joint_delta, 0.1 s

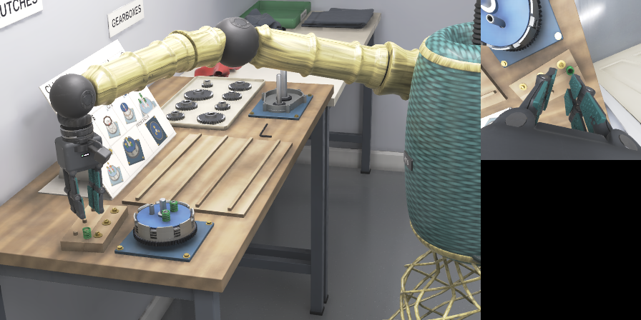R joints 106 0 75 52 112 89 -69, 912 152 87, -1 0 -100, 88 47 -1, 27. Torso joints 485. Base. Camera 714 1639 793, -7 -92 -39, -100 9 -3

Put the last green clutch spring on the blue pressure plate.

R487486499465488497432500 B500500500
